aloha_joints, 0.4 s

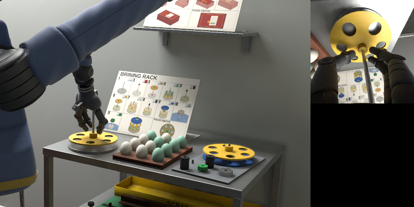R joints 121 0 -111 127 -53 -11 105, 542 222 886, 32 26 -91, -35 92 14, 37, tips 0 -30 177, 15 29 178, -15 28 178. Torso joints 564. Base. Camera -305 -1405 1358, 56 80 -20, 82 -57 4
[2.112, 0.002, -1.944, 2.209, -0.929, -0.199, 1.838, 0.24, 0.000, -0.030, 0.177, 0.015, 0.029, 0.178, -0.015, 0.028, 0.178, 0.564, 0.000, 0.000, 0.000]

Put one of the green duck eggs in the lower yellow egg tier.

[2.183, 0.048, -1.872, 2.089, -0.965, 0.066, 1.843, 0.32, 0.000, -0.037, 0.177, 0.015, 0.035, 0.178, -0.015, 0.035, 0.178, 0.564, 0.000, 0.000, 0.000]
